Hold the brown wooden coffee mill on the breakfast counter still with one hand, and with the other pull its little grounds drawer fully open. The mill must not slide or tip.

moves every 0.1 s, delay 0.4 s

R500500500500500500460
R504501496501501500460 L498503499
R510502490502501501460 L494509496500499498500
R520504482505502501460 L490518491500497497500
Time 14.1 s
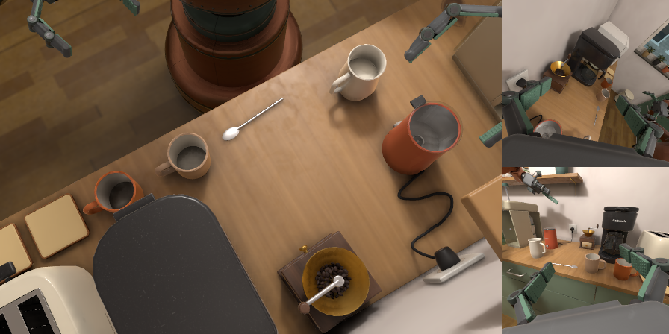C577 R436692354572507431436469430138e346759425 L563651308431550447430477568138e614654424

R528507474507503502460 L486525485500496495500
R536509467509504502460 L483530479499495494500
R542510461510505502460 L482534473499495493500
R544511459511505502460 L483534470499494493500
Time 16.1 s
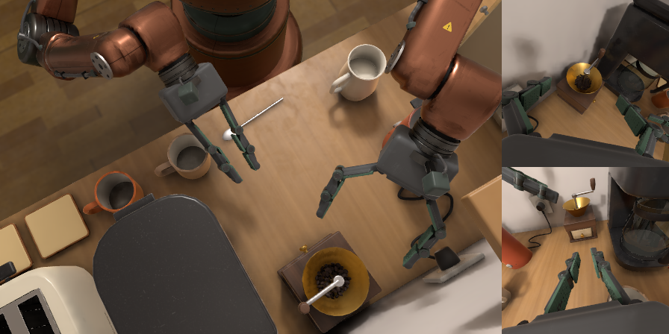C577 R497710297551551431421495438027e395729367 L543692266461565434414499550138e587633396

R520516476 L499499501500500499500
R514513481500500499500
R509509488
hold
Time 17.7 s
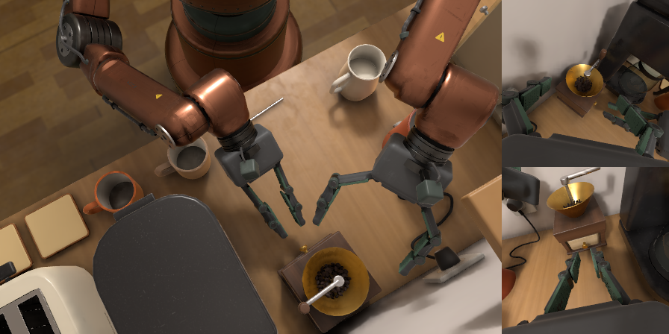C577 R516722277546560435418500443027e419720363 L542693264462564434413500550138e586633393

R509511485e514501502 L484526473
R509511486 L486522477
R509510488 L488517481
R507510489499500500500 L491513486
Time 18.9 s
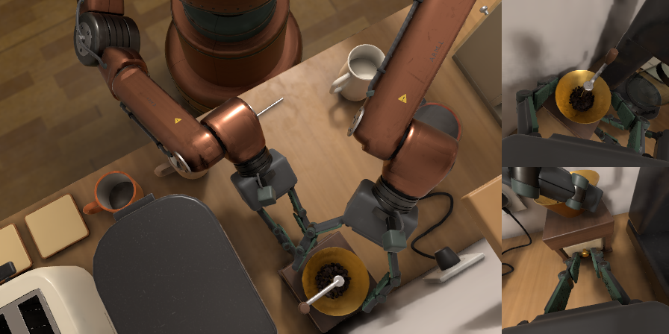C577 R522730268546560435418500442027e428719364 L533706249462564434413500549114e577637377

L499499501500500500490
R500499501
hold
hold
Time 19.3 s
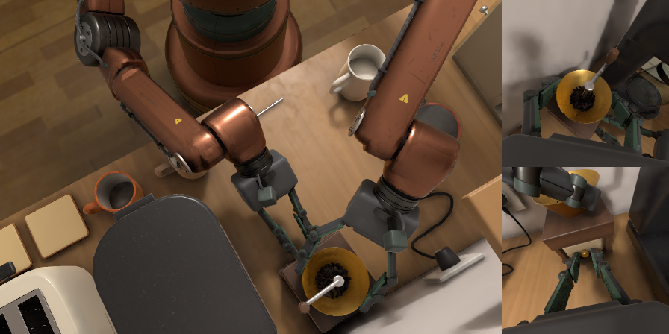C577 R522730268545560435418499443025e428719364 L534706249462564433413500549108e577638377

hold
hold
hold
hold
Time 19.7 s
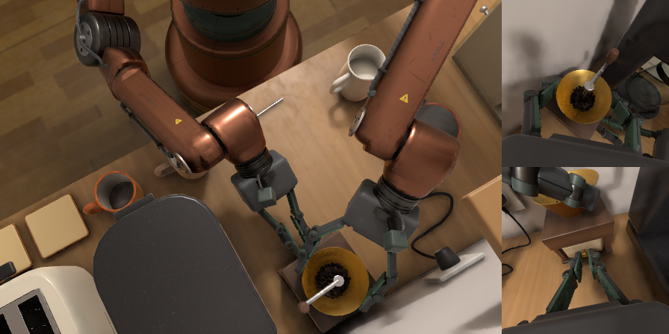C577 R522730268545561435418499443014e428719364 L534706249462564434413500550107e577638377

R498499504 L499499500
R495499509
R491499515
R487499520
R485499523
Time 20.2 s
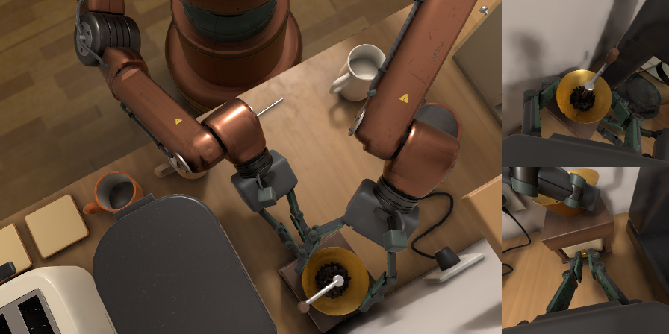C577 R522730268545561435418499443014e428719364 L534706249462564434413500550107e577638377

R484499524
R485499522
R487499520
R489499516
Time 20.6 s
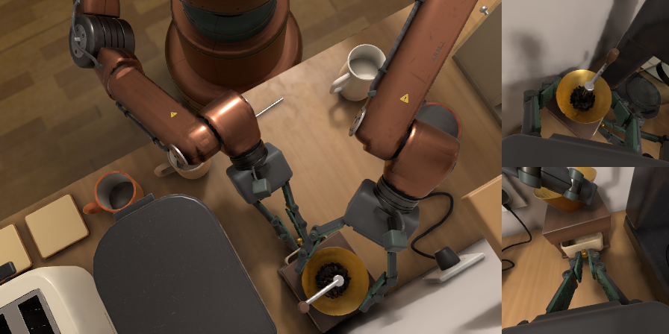C577 R519730272545560434418499443014e424722364 L534706249462564434413500550107e578638377

R492499513
R495499507
hold
hold
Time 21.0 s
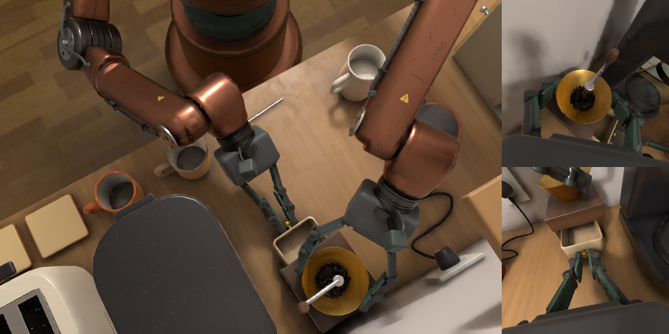C577 R514730279545560434418499443014e416727365 L534706249462564434413500550107e578638377

hold
hold
hold
R499499502500500500510
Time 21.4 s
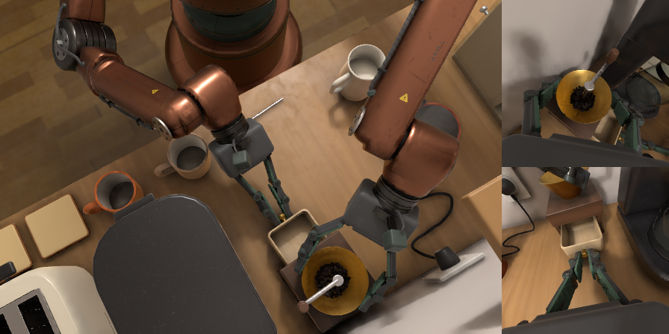C577 R512730282546560434418499443014e414729365 L534706250462564434413500550107e577638377

R499499502500500500509
R499499502
hold
R498498502 L499499500500500500523
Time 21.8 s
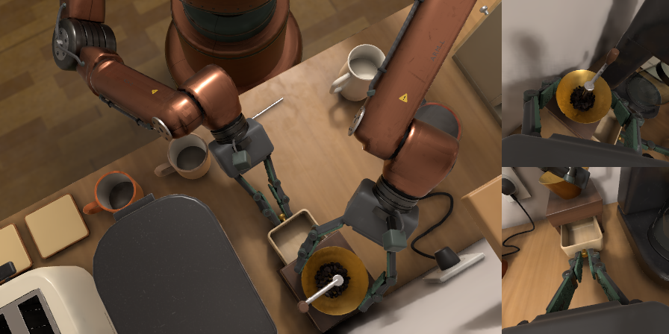C577 R512730282545560434418499443014e414729365 L534706250462564434413500550107e577638377

R495494506
R491486513500500500540 L501498503
R487478519500500500540 L504494507
R485470523500500500540e487494499 L509486515
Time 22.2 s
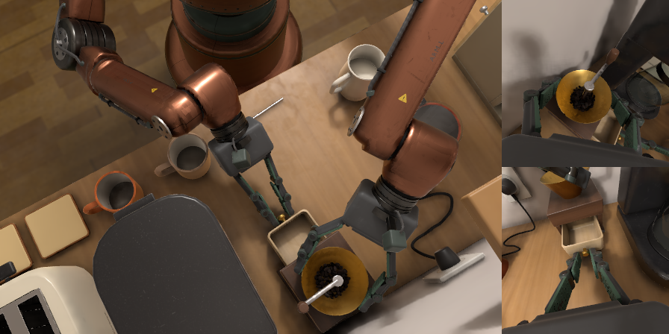C577 R512730283546560434418499443023e413729365 L533706249462564434413500549107e577637377

R484464524500500500540e489490498 L513477523
R485461523500500500540 L518470531500500500507
R487460521500500500540 L521465536
R489464517500500500540 L522465536
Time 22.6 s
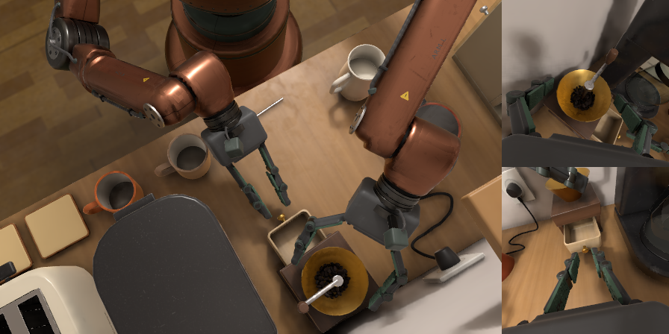C577 R509726286546560434418499443031e410728365 L534706250462564434413500550130e578637378

R492469513501500500540 L519469532e515493537
R494477509501500500540 L514477524e510495526
R497487504501500500540 L507488513
R498495501500500500540
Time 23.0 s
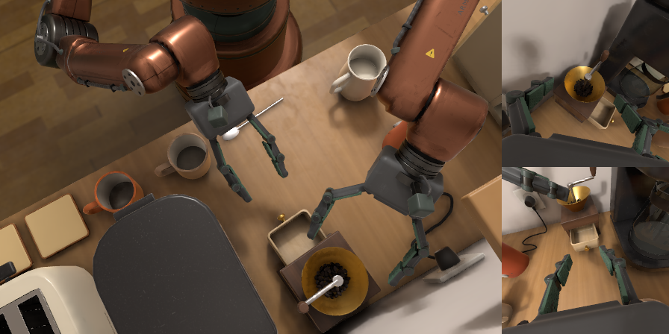C577 R503711295546560434418499443070e407724364 L541694261462564433413500550131e584634389

R500499500500500500536 L500500501
R500500500
hold
hold
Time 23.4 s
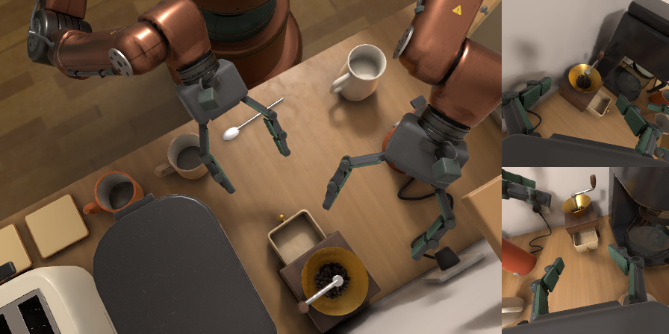C577 R501704298546560435418500443106e405718363 L545687269461564433413500550137e588632400

hold
hold
hold
L500499501
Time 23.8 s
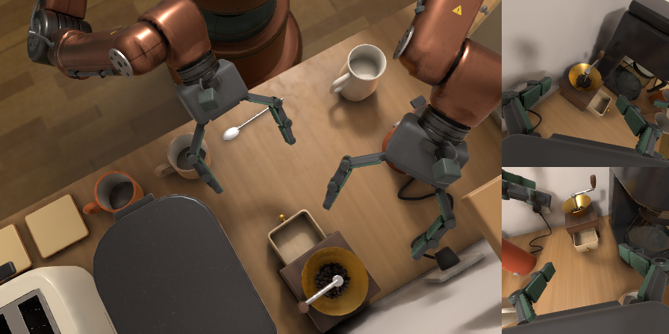C577 R501704298546560435418500443138e406718363 L545687269462564434413500550138e588632400

hold
hold
hold
hold
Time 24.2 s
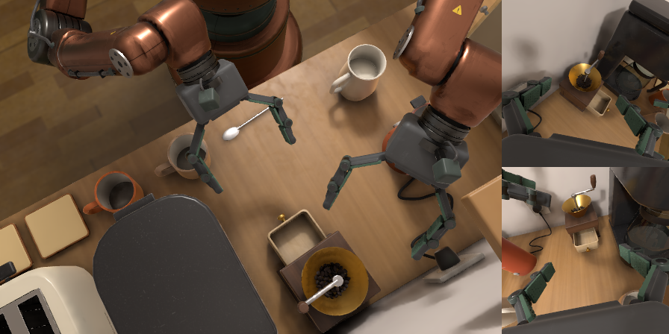C577 R501704298546560435418500443138e406718363 L545687269462564434413500550138e588631400

hold
hold
hold
hold
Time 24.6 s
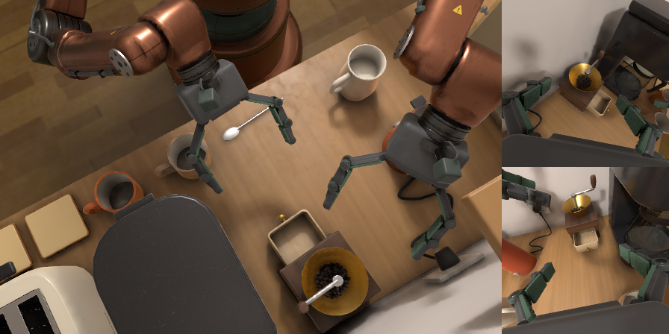C577 R501704298546560435418500443138e406718363 L545687269462564434413500550137e588631400

done
